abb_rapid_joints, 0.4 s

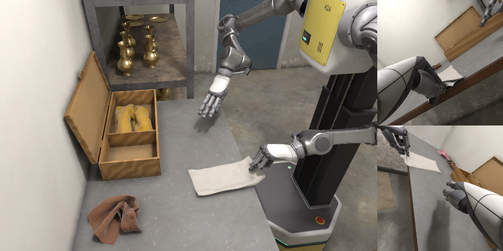R joints 42 46 -80 129 18 -57 51, 461 -35 68, 3 3 -100, 64 77 4, 39, tips 30 105 101, 29 155 105, 5 166 110, -19 156 105. L joints -37 8 -14 123 -28 -17 32, 397 288 26, 57 3 -82, -82 -4 -57, 0, tips 17 -43 135, 17 -58 136, 7 -48 69, -11 -45 61. Torso joints 788. Base. Camera 710 924 742, -9 -78 -61, -99 12 0
T_ROB_R: MoveAbsJ [41.8,46.5,-80.0,128.8,17.7,-57.0,50.6], vmax, fine, tool0;
T_ROB_R: g_MoveTo 39.4;
T_ROB_R: Set_thumb [30.5,104.7,100.8];
T_ROB_R: Set_index [29.2,155.0,105.0];
T_ROB_R: Set_middle [4.7,165.5,110.5];
T_ROB_R: Set_ring [-18.9,156.4,105.2];
T_ROB_L: MoveAbsJ [-36.7,8.5,-13.9,122.7,-28.0,-16.9,31.8], vmax, fine, tool0;
T_ROB_L: g_MoveTo 0.0;
T_ROB_L: Set_thumb [17.3,-43.1,134.6];
T_ROB_L: Set_index [17.5,-58.1,136.3];
T_ROB_L: Set_middle [6.8,-47.7,68.7];
T_ROB_L: Set_ring [-10.7,-45.3,60.8];
Set_torso [788.1];
Set_base [0.0,0.0,0.0];

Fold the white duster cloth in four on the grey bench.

T_ROB_R: g_MoveTo 39.2;
T_ROB_R: Set_thumb [30.2,104.6,100.9];
T_ROB_R: Set_index [29.3,155.1,104.8];
T_ROB_R: Set_middle [5.0,165.6,110.3];
T_ROB_R: Set_ring [-19.5,155.9,105.4];
T_ROB_L: MoveAbsJ [-40.0,15.8,-16.2,131.2,-24.7,-24.8,33.2], vmax, fine, tool0;
T_ROB_L: Set_thumb [19.6,-65.7,125.0];
T_ROB_L: Set_index [22.7,-32.1,124.6];
T_ROB_L: Set_middle [6.8,-48.2,68.2];
T_ROB_L: Set_ring [-10.7,-46.7,60.5];
